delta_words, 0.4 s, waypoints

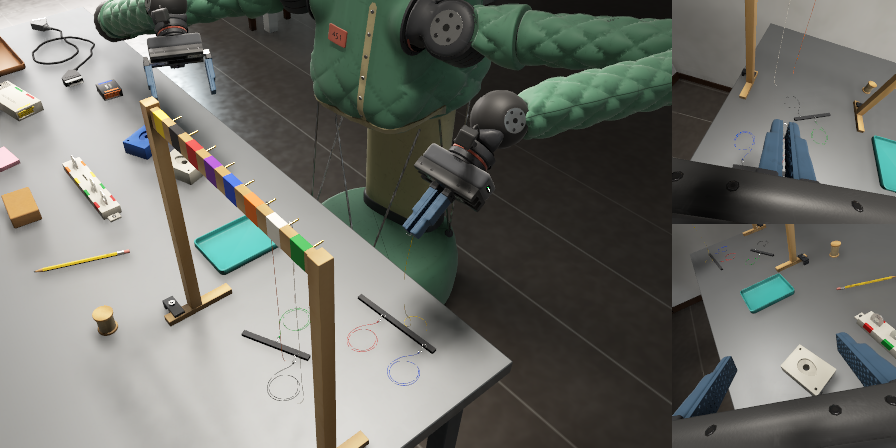R -324 702 1212, 23 58 -79, -95 -4 -30, 110. L 113 653 728, -63 54 -56, -67 -1 74, 5. Camera 1658, 0 66 75, 100 1 0

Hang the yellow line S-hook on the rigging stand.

R left 1 tipaway 0 L left 53 up 153 away 12 tipnear 6 cw 2 tipleft 7 open 1
